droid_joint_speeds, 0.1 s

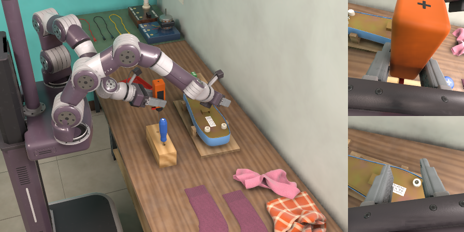R joints 13 30 17 86 84 30 69, 645 -209 215, 70 36 -62, 45 -89 0, 46. L joints -66 -7 74 65 95 -56 126, 412 -146 227, 90 0 -43, 1 -100 2, 46. Torso joints 649. Base. Camera 5 -1496 1206, 26 76 -60, 95 -32 1

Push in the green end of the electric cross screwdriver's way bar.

[0.00, 0.00, 0.00, 0.00, 0.00, 0.00, 0.00, 0.51, 0.00, 0.00, 0.00, 0.00, 0.00, 0.00, 0.00, 0.61, 0.000, 0.000, 0.000, 0.00]
